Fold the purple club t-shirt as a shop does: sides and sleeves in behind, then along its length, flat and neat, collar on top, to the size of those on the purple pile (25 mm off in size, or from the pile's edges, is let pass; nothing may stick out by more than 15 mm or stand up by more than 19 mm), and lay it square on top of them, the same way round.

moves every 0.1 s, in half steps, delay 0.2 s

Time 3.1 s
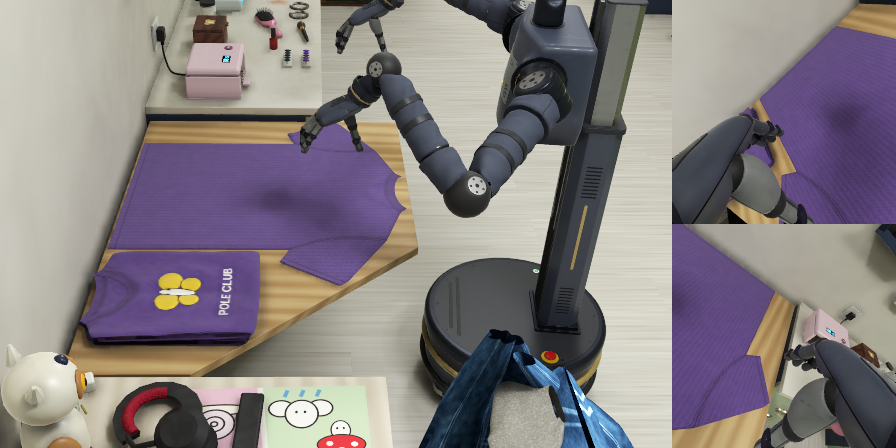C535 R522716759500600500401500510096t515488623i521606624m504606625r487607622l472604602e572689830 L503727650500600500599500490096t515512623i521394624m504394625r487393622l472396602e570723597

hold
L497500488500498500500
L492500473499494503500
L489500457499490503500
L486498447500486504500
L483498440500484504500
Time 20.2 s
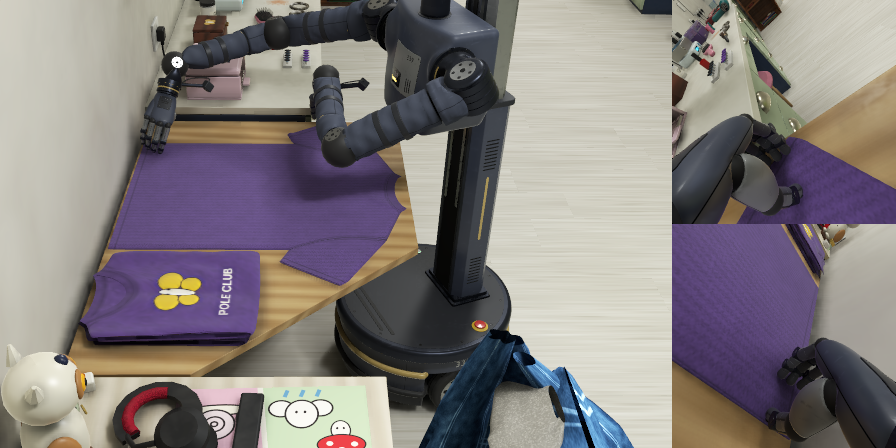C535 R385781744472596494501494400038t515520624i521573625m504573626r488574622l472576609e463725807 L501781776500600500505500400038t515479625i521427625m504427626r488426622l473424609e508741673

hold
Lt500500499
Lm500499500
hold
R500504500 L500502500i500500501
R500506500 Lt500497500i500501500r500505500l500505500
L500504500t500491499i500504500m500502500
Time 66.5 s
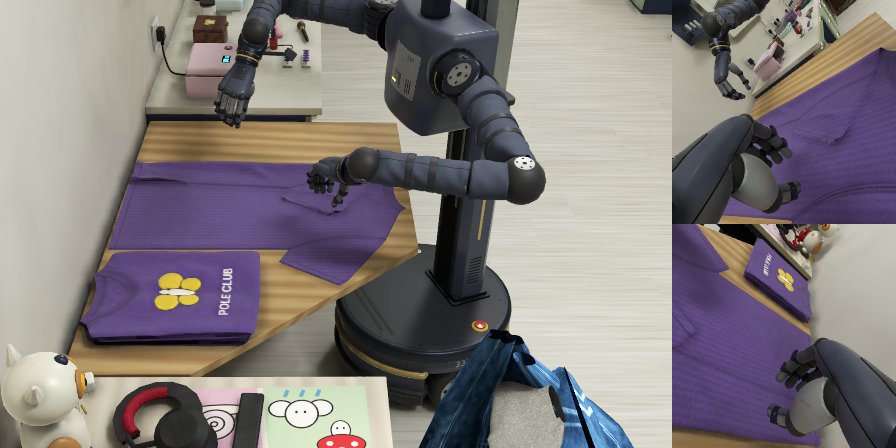C535 R446743713486599500472496404027t515526624i521568625m504568626r487568621l472571609e464701816 L502751638480597517544524414028t515474624i521432625m504432625r488431622l473430609e596711593

R528492513500504496500 L485480483489474496500
R526492512500504496500 L487482486491476495500
R522492510 L489486490492478497500
R519494509499502498500 L490488493492480497500
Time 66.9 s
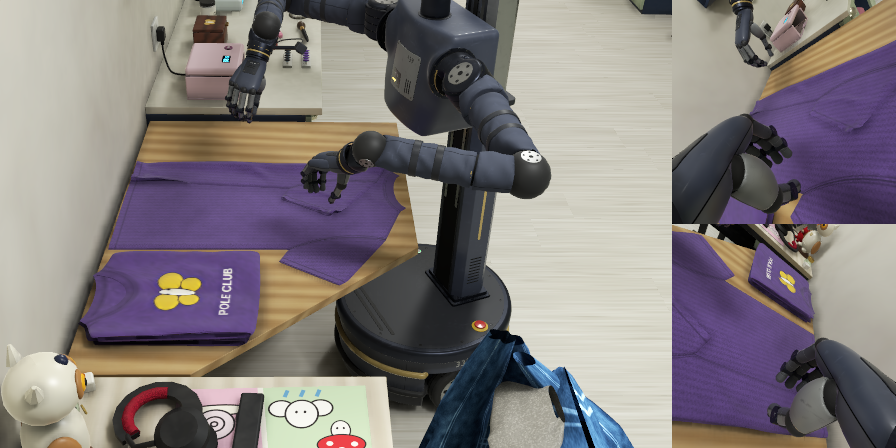C535 R452741716490599500469497405027t515526624i521568625m504568626r487568621l472571609e465700819 L499747634481598506562517423028t515474624i521432625m504432625r488431622l473430609e597709593

R516496506499502498500 L491490495494484496500
R508498503 Le493494499
L497500499500498500500
hold
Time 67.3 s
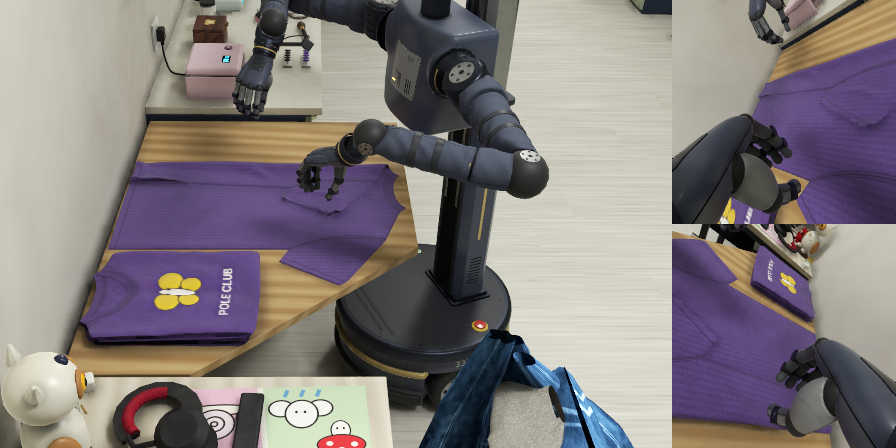C535 R456740717491600500468497405027t515526624i521568625m504568626r487568621l472571609e466700820 L497745633483599500570512430028t515474624i521432625m504432625r488431622l473430609e596709593

hold
B499500500
B492500500
B478500500
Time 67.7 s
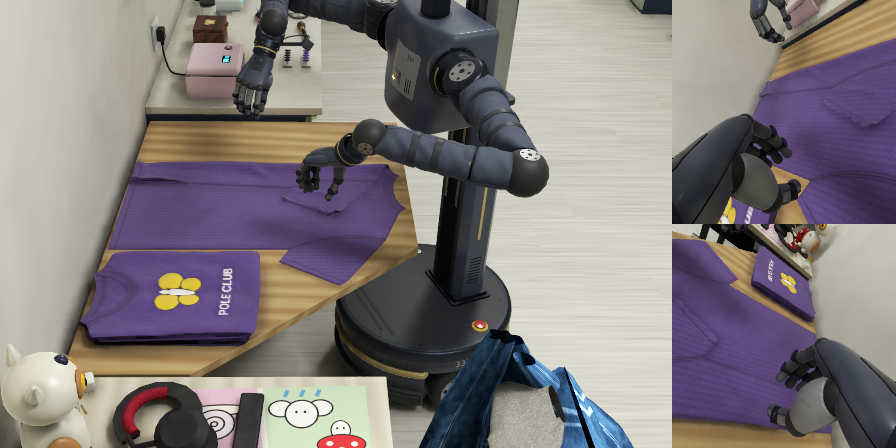C535 R456740717491600500468497405027t515526624i521568625m504568626r487568621l472571609e466700820 L497745633483599500571512430028t515474624i521432625m504432625r488431622l473430609e596708593

L505496502 B463500500
B452500500
B445500500
B443500500
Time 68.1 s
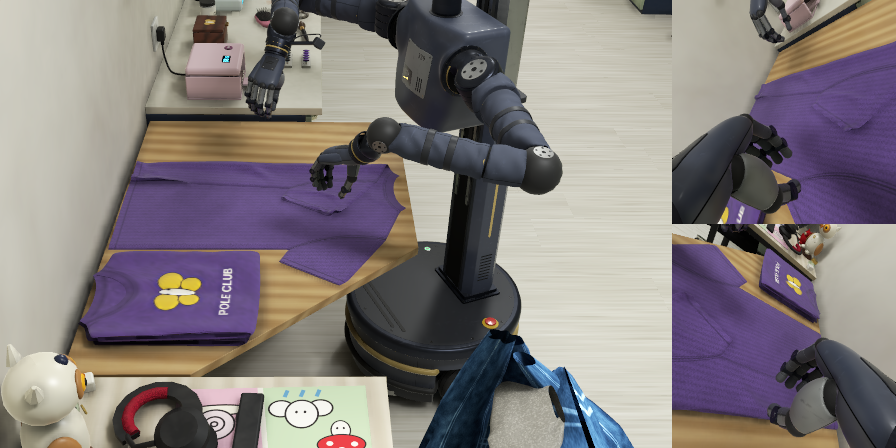C535 R469740722491600500468497405027t515526624i521568625m504568626r487568621l472571609e479700826 L510745638483599500571512430028t515474624i521432625m504432625r488431622l473430609e609708599

B447500500
B457500501
B469500501
B484500500
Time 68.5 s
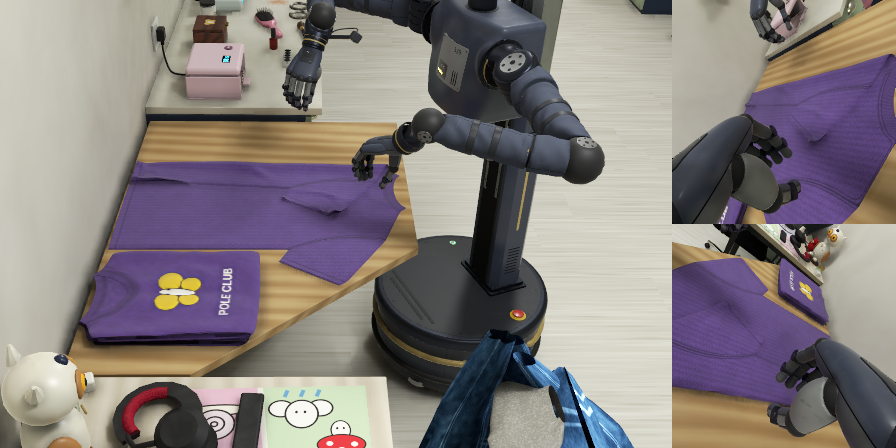C535 R490740731491600500468497405027t515526624i521568625m504568626r487568621l472571609e500700834 L532744647482598500571513430028t515474624i521432625m504432625r488431622l473430609e630708607

B496500503
B502500511
R497502499 B503500521
L504500498 B504500531
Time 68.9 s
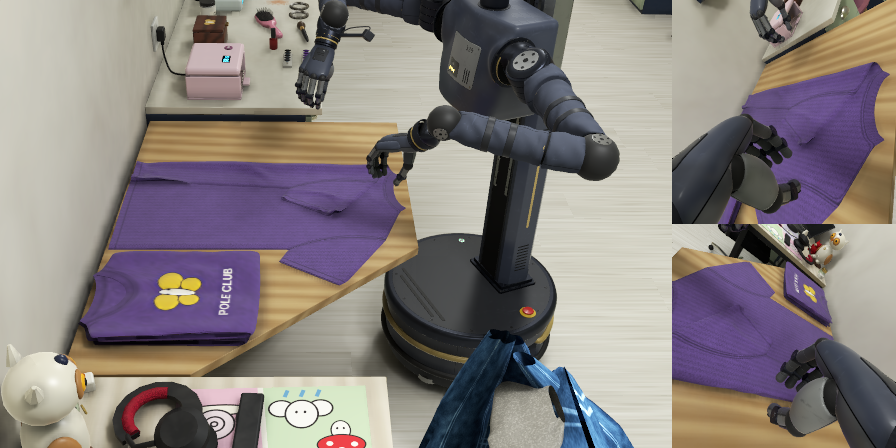C535 R493740731491600499469497405027t515526624i521568625m504568626r487568621l472571609e502700834 L536745647483599500571512431028t515474624i521432625m504432625r488431622l473430609e636708609

B504500541
R501500497 L502500499 B505500549
L500500500500498500500 B506500556
B507500563
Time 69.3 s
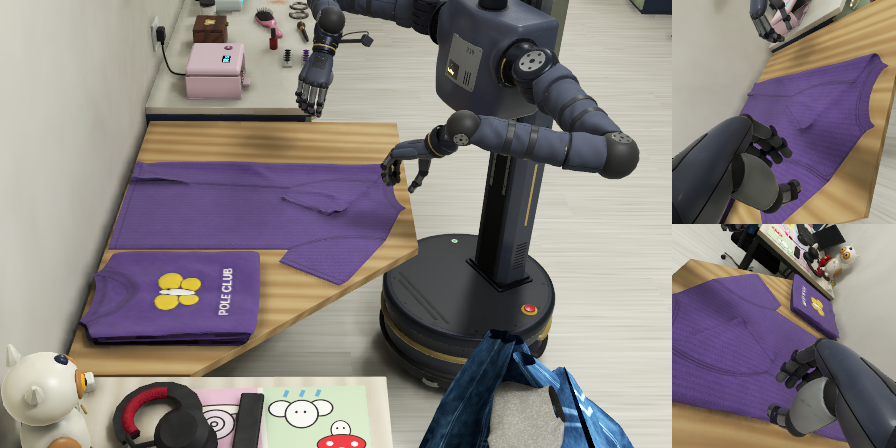C535 R495740716491600498481497402027t515526624i521568625m504568626r487568621l472571609e491700820 L547745638483598498579512440028t515474624i521432625m504432625r488431622l473430609e650708612

L502500499 B507500569
R502498499 B508500574
B508501577
B509501580
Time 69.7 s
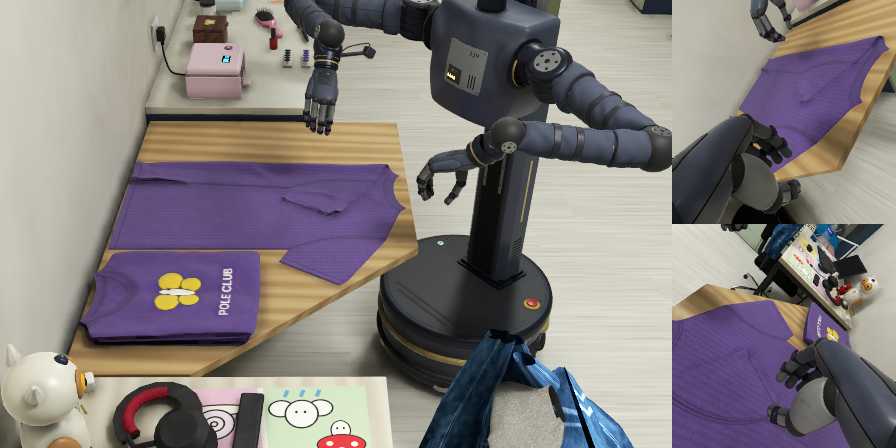C535 R501740692492600497501497400027t515526624i521568625m504568626r487568621l472571609e477700792 L568745626484598494590512458028t515474624i521432625m504432625r488431622l473430609e675708621

B509501581
B509501581
B508501580
B508501577
